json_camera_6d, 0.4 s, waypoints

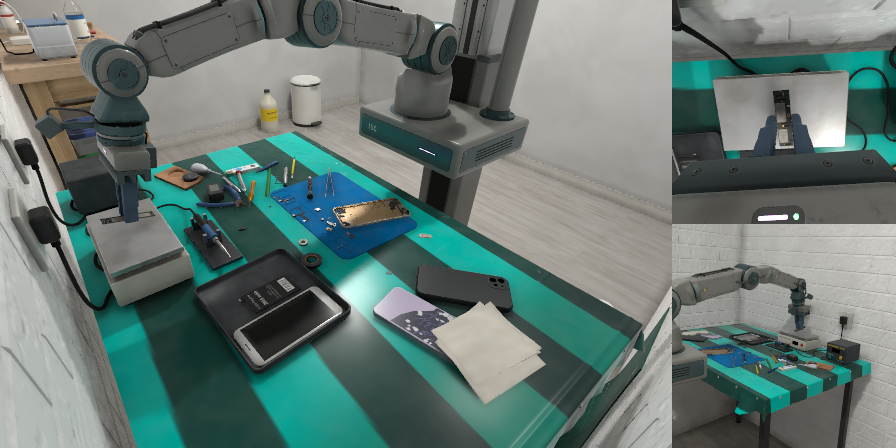R -346 -21 629, -17 87 45, -64 -45 63, 19. Camera 455, 1 -82 -57
{"arm": {"position": [-0.346, -0.021, 0.629], "rotation": [-0.751, 0.187, -0.634, -0.640, -0.447, 0.626], "gripper": 0.019}}

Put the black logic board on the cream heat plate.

{"arm": {"position": [-0.349, -0.005, 0.640], "rotation": [-0.750, 0.182, -0.636, -0.639, -0.449, 0.625], "gripper": 0.017}}
